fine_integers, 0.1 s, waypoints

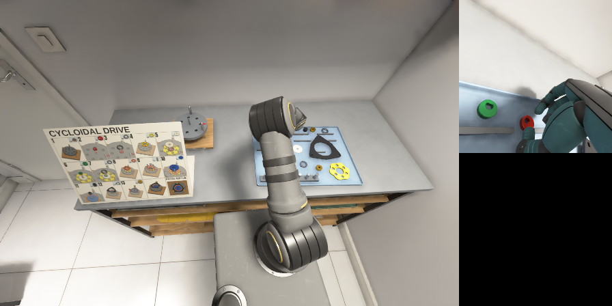R 543 -201 14, 0 -1 -100, 73 -68 0, 12, tips 14 22 91, 14 57 91, 5 37 62. Base. Head -6 57. Camera 10 151 689, 55 -6 -83, -10 -99 0
54275,-20141,1355,28781,12493,-57,1237,1410,2180,9062,1423,5704,9143,544,3651,6218,0,0,0,-1032,9872

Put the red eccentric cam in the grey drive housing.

54289,-20111,100,28681,12712,-3,1261,1377,2161,9059,1375,5712,9142,521,3661,6141,7,-8,0,-1070,9865
